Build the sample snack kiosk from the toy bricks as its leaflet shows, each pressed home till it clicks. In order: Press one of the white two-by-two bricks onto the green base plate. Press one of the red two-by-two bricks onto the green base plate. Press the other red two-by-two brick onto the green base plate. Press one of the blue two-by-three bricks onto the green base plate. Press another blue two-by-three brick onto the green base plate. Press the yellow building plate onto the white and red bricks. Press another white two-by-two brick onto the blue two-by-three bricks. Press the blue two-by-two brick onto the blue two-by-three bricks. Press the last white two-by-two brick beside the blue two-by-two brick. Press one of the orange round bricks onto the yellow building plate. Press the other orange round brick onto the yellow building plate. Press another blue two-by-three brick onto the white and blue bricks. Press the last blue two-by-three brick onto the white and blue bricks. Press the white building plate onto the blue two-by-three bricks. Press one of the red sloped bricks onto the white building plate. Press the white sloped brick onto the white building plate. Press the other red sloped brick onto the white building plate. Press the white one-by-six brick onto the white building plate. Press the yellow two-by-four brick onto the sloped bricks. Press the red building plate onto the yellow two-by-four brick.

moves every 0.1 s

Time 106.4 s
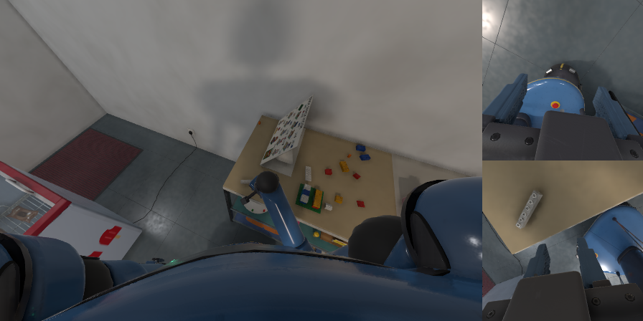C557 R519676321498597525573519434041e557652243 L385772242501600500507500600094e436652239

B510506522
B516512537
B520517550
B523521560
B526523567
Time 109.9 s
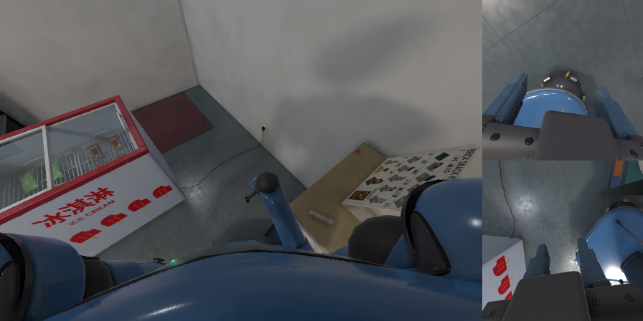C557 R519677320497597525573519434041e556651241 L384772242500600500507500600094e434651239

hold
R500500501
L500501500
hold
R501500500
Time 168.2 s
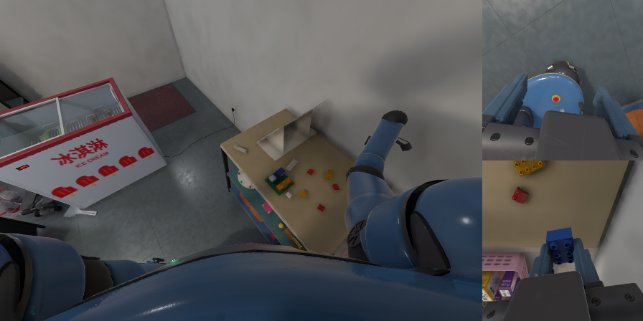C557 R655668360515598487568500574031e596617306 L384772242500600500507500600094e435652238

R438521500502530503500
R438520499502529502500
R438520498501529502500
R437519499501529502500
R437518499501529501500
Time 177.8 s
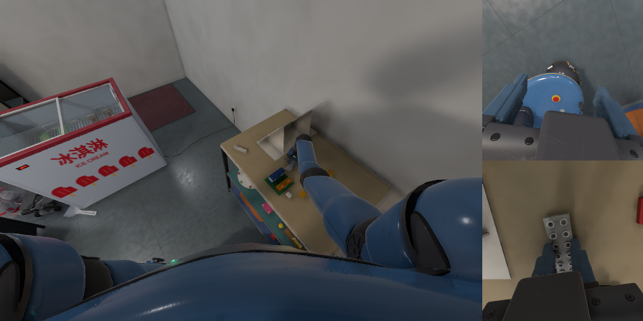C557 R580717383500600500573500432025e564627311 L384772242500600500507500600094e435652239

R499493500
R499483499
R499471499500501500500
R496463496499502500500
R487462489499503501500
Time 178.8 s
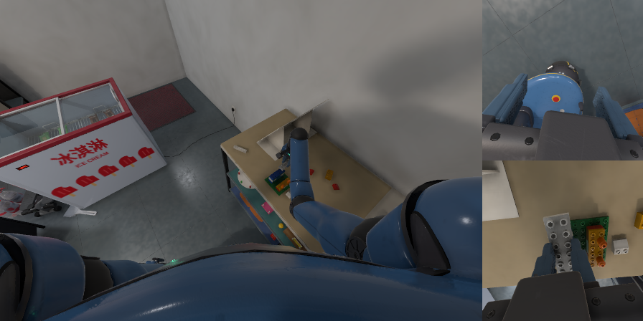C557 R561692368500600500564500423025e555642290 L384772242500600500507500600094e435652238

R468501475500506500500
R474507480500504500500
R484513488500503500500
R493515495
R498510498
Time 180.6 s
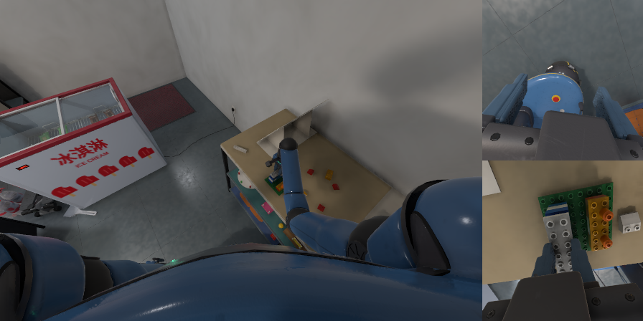C557 R552698360500600500559500420025e551647280 L384772242500600500507500600094e435652238

R500504500
R499505500
R500504500
hold
R500502500
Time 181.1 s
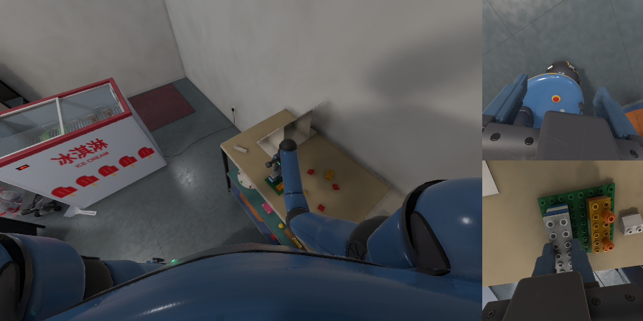C557 R552700360500600500559500420025e551647280 L384772242500600500507500600094e435652238

R500505500499500500500
R500508500
R500511500499500500500
R500515500
R500518500498500500500
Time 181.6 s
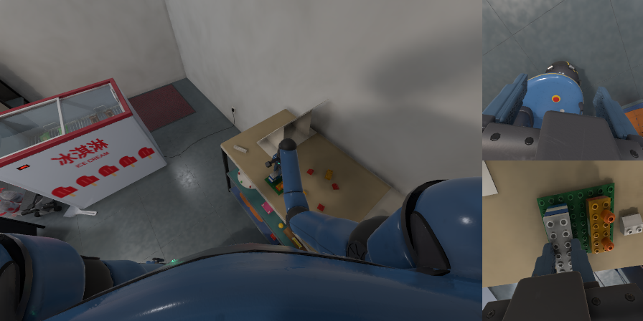C557 R552701362500600500559499420025e552646283 L384772243500600500507500600094e435652240

R500521500
R500520500498500501500
R500517500
R500510500500500500500
R500503500501500500500
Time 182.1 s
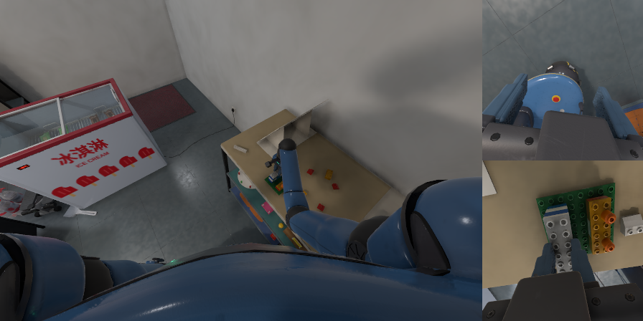C557 R552702362500600499559499420025e552646283 L384772243500600500507500600094e435652240

R500501500
hold
hold
R500499499500500500500
hold
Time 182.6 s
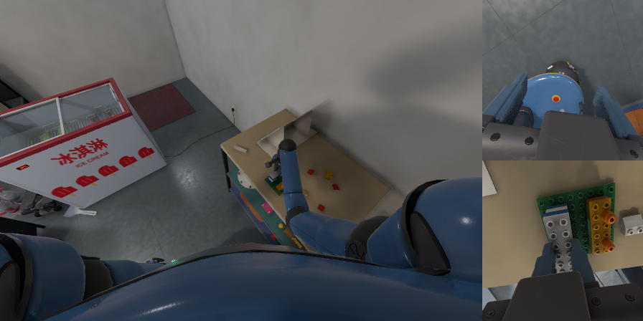C557 R552701360500600499559499420025e551647281 L384772242500600500507500600094e435652239

hold
hold
hold
R500499500500500500514
hold
hold
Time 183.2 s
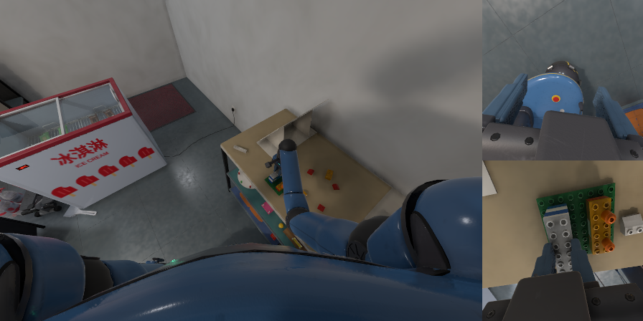C557 R552701360500600499559499419025e551647281 L384772242500600500507500600094e435652239

hold
hold
hold
R502491500500498500495
R506482499500495500500
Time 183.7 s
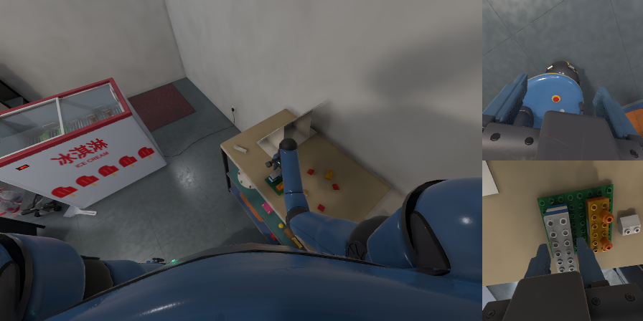C557 R553699360500600499561499421038e551647281 L384772242500600500507500600094e435652238

R518478497500491500500
R531479494500488500500
R542485492500487500500
R548493490500487500500
R551498490500486500500
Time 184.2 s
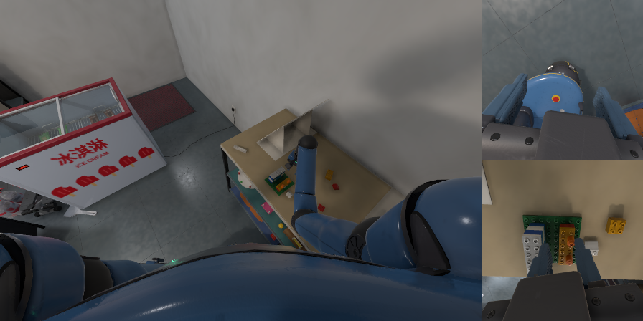C557 R573691356500600500578500437034e556647279 L384772242500600500507500600094e435652239

R552500491500485500500
R552501491500484500500
R551502490500483499500
R551504490500483499500
R551505491500483499500
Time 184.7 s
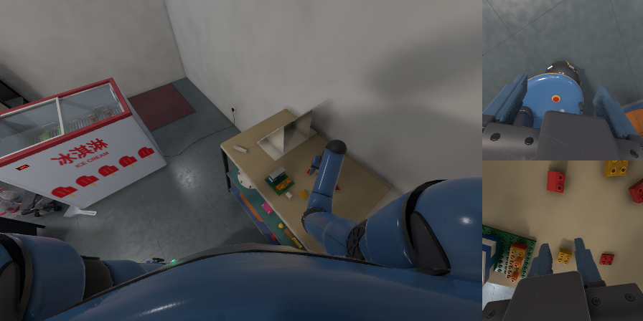C557 R598692351500600500592500461034e565646280 L384772242500600500507500600094e435652238

R551506491500484500500
R551508490500485500500
R550510491500485499500
R548513491500486499500
R543519492500487499500
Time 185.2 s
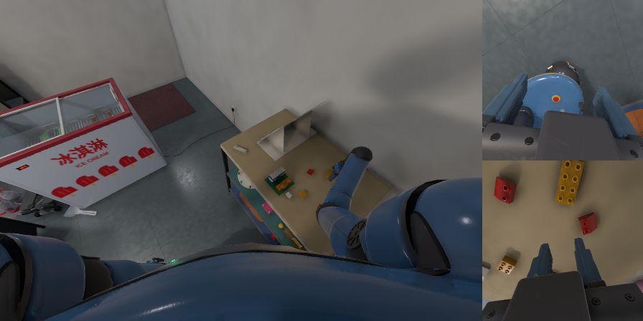C557 R626697346499600500599501489034e577642283 L384772242500600500507500600094e435652238

R536524493500488499500
R522524496500490499500
R510520499500493499500
R502512500
hold
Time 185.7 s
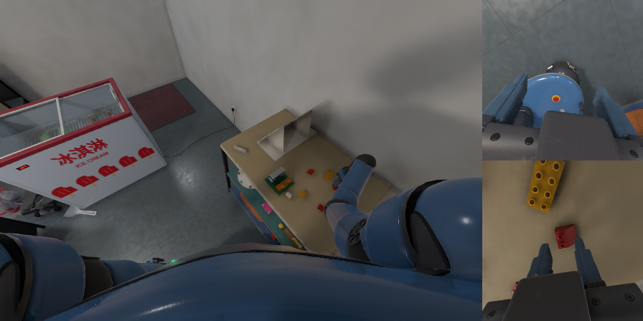C557 R637708344500600500600500504034e583638285 L384772242500600500507500600094e435652238

hold
hold
R500506500500499500480
R500512501500498501500
R500512501
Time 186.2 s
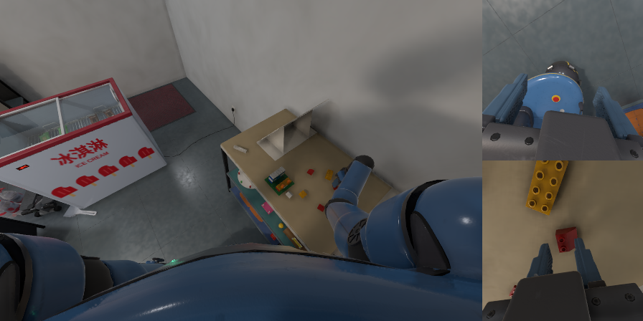C557 R637711344499600500600501506034e584638286 L384772242500600500507500600094e435652239

R500509501
R499507500
R499505500
R500503499
hold
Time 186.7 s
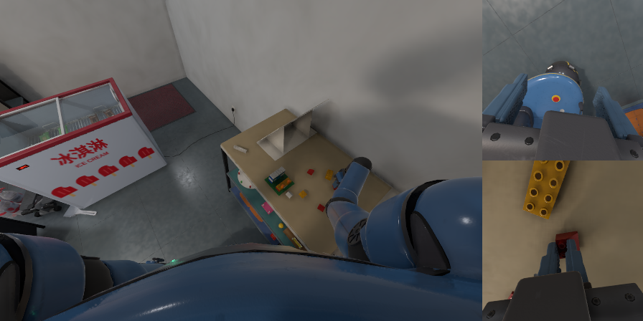C557 R637714344499600500600501506014e585637287 L384772242500600500507500600094e435652239

hold
hold
hold
R500501500500500500487
hold
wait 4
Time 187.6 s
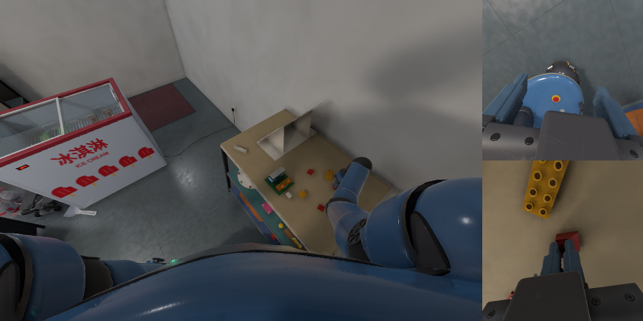C557 R637714344499600500600501506009e585637287 L384772242500600500507500600094e435652239

hold
hold
R499491500
R499480500500501500500
R495469501500504500500
R488463503500508500500
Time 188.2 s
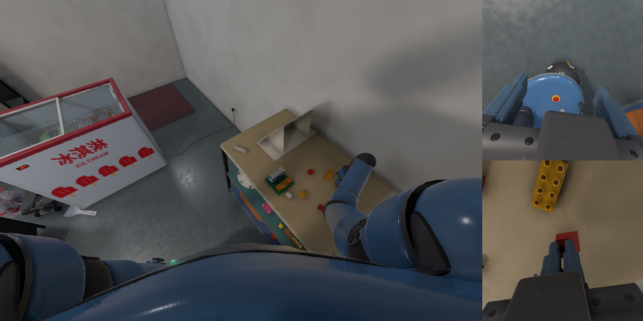C557 R635706344500600500600500503009e582639285 L384772241500600500507500600094e435652238

R475465506500511501500
R462472509500514501500
R454478511499515500500
R451483512499516500500
R449486513500517501500
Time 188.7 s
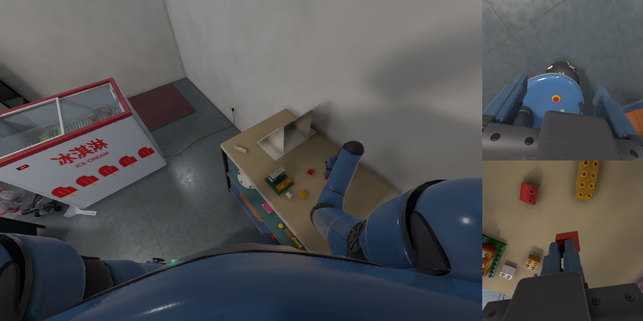C557 R616692349500600500597500478009e572643283 L384772242500600500507500600094e435652238

R449487513500517501500
R449489512500518501500
R449491512500519501500
R449492512500518501500
R449493513500518501500
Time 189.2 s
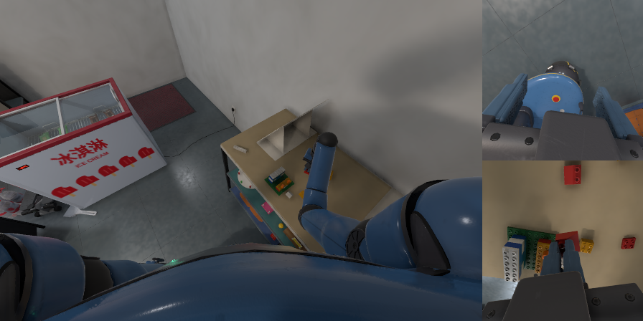C557 R585685357500600500582500443009e562645283 L384772242500600500507500600094e435652239

R448495513500517501500
R449498512500516500500
R454506511500515500500
R462514509500514501500
R477519506501511501500
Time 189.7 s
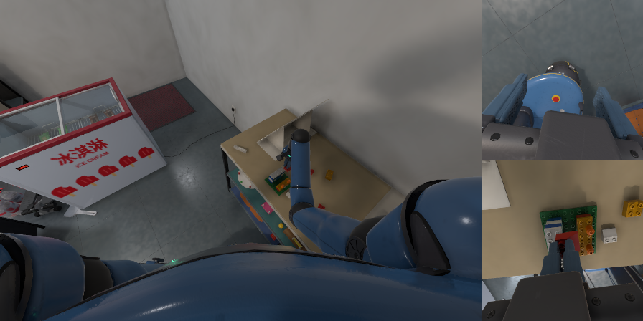C557 R561689363500600500563500422009e555645285 L384772242500600500507500600094e435652238

R490519503501507501500
R497512501500504500500
R500504500500501500500
R500500500
hold
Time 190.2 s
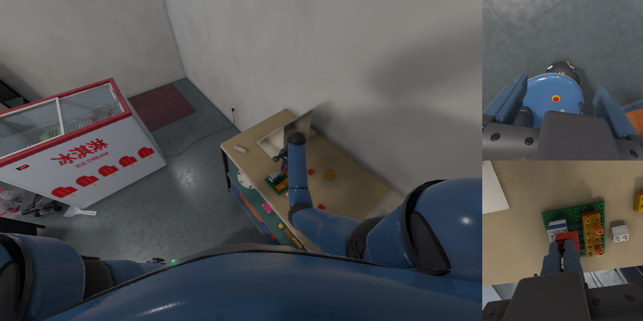C557 R559693363499600501559501419009e554645284 L384772242500600500507500600094e435652238

hold
R500502499
R501505499
R501502499
R500498500
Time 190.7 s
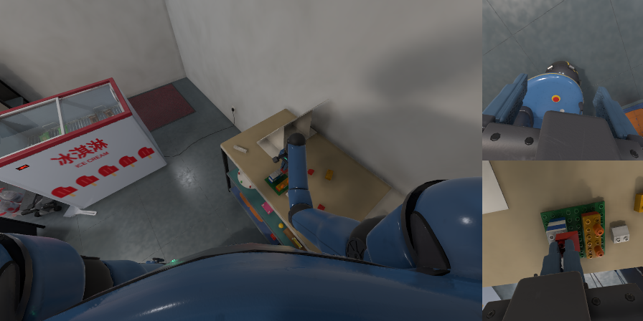C557 R559694363499600501559501419009e554645284 L384772242500600500507500600094e435652238

R500500500
R500504500
R500505500
R500504500
R500503500
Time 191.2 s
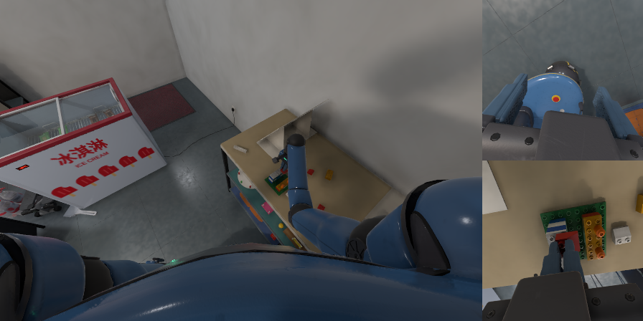C557 R559696363499600500559501419009e554645284 L384772242500600500507500600094e435652238

R500502500
R500504499
R500507499
R500509500499500500500
R500509500
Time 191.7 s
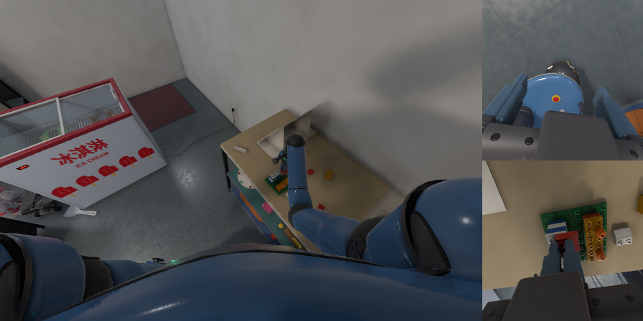C557 R560697364499600501559501419009e554645285 L384772242500600500507500600094e435652239

R500510500
R500509500
R500505500
R500502499500500500500
R500501499
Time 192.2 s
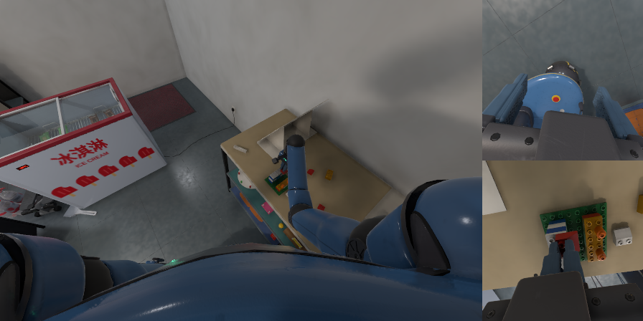C557 R560697363500600501559501419009e554645283 L384772242500600500507500600094e435651238

hold
hold
R500501500500500500514
hold
hold
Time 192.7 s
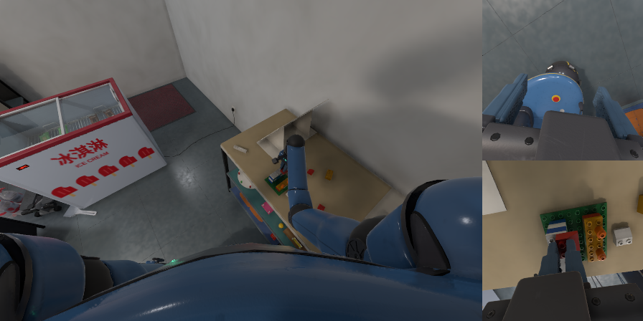C557 R560697363500600501559501419012e554645284 L384772242500600500507500600094e435652239

hold
hold
hold
R500491499500497500495
R500483498500493500500
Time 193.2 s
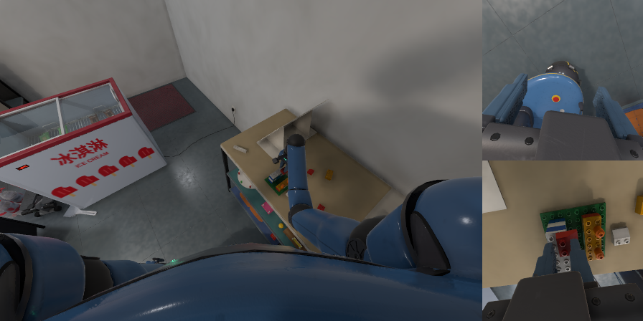C557 R559694363500600501562501421023e554645283 L384772242500600500507500600094e435652238

R502482492500484500500
R504485484500475500500
R505493478500470500500
R506501475500468500500
R507505475500467500500
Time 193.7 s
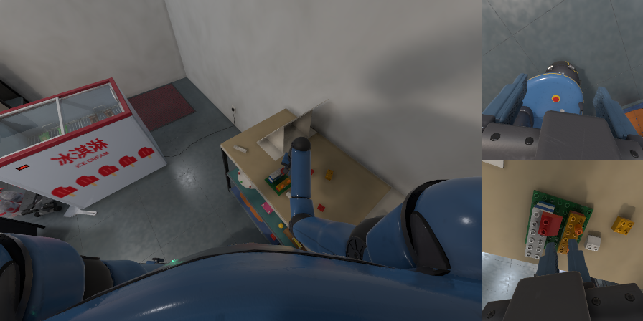C557 R562690353499600501592501462018e554648276 L384772242500600500507500600094e435652238

R506507476499467500500
R506509477499467499500
R506512477500467499500
R506515476500467500500
R506517475500467500500
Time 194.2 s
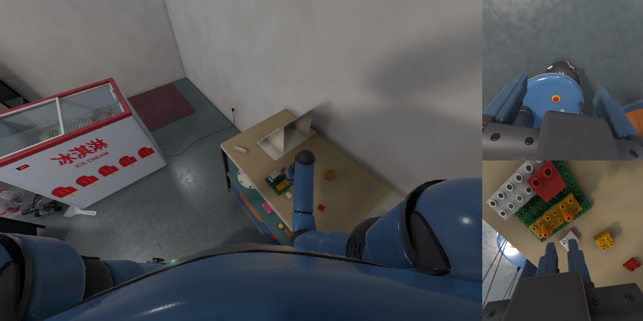C557 R565696341500600500598500517018e553651263 L384772241500600500507500600094e435652238

R506521476500468500500
R505524479500471500500
R503522486500478500500
R502518493500485499500
R501510499500493499500
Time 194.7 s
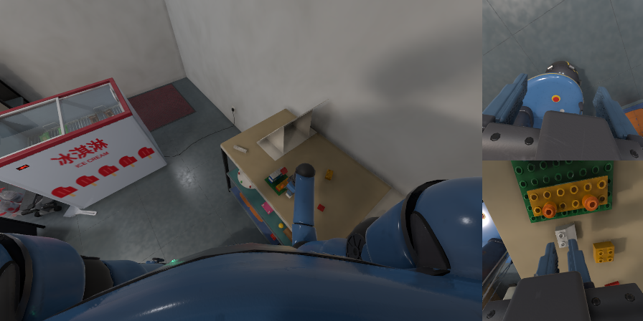C557 R567708332500600500579500561018e552652254 L384772242500600500507500600094e435652239

R500503500
hold
hold
hold
R497506503500501500496
R495511506500502500500
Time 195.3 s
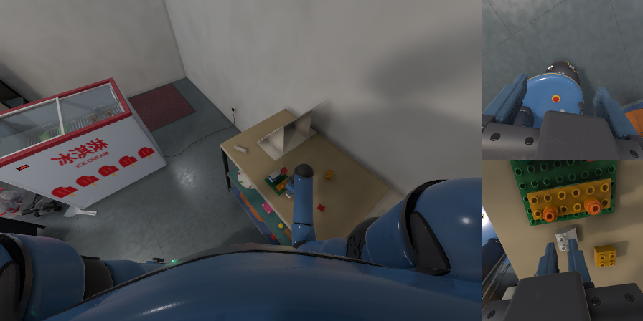C557 R566710333500600500580500561018e552652254 L384772242500600500507500600094e435652239

R497511504
R499509502
R500507500
R500506500
hold
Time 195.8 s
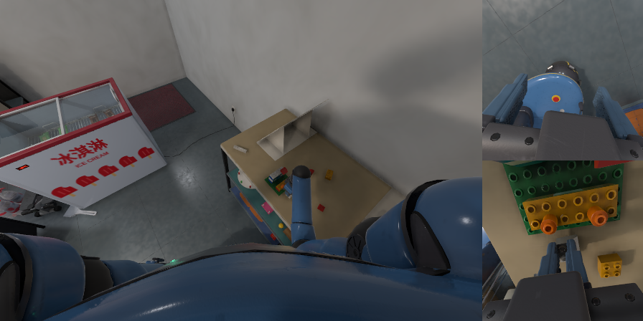C557 R566714333500600500580500560014e552652255 L384772242500600500507500600094e435652239

R500501500
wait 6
R500501500
hold
hold
R500501500500500500486
hold
hold
hold
hold
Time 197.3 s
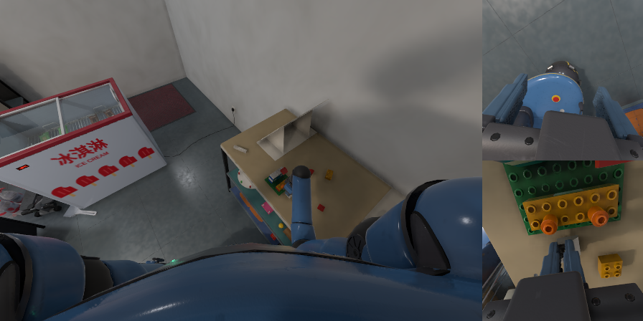C557 R566714333500600500580500560009e552652255 L384772242500600500507500600094e435652239

hold
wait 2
R500492500
R500483499500501500500
R500476500500506500500
R500473502500513500500
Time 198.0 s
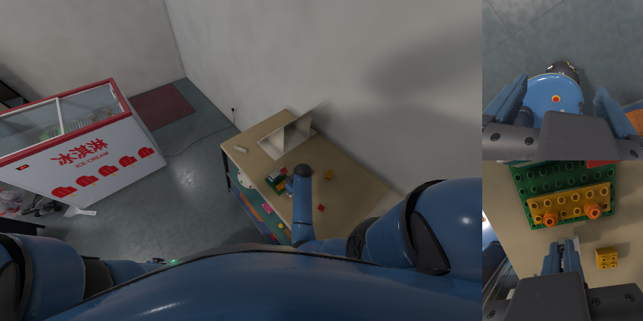C557 R566708333500600500582500557008e552652254 L384772242500600500507500600094e435652238

R497471507500521500500
R493472512500528501500
R491476516500530501500
R491480518499531500500
R491482517499531500500
